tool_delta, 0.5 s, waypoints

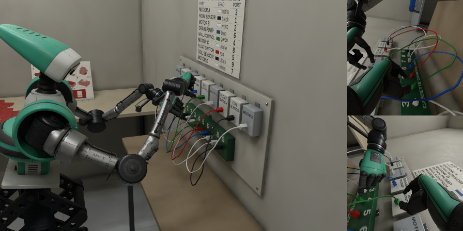R 80 370 1310, 59 60 54, -24 -51 83, 11, tips 14 29 124, 15 66 126, 7 44 65, -10 42 58, -22 41 52. L 43 512 1379, 74 67 8, -32 25 91, 10, tips 15 -30 124, 15 -65 125, 7 -44 65, -10 -43 57, -22 -41 52. Base. Camera 1522, 0 34 94, 100 -1 0

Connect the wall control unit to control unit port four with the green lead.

R523498442504501502499t500500500i500500500m499500508r500499506l501499506 L545503386495503499501t500501500i500500500m499501506r500502507l501502508 B500500500
